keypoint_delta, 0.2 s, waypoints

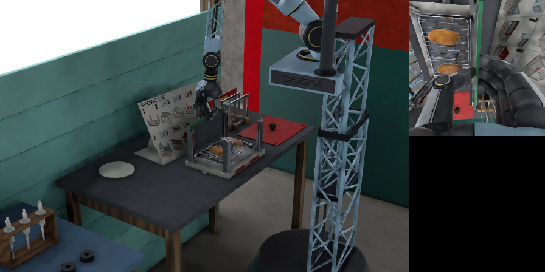R 18 1077 2683, -6 100 4, -81 -7 58, 0, tips 0 -12 175, 30 11 178, 0 11 178, -30 11 178. Base. Camera 1275, 0 40 92, 100 0 0

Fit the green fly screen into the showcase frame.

R501519500500500500500500500t500522489i500487494m500488494r500488495
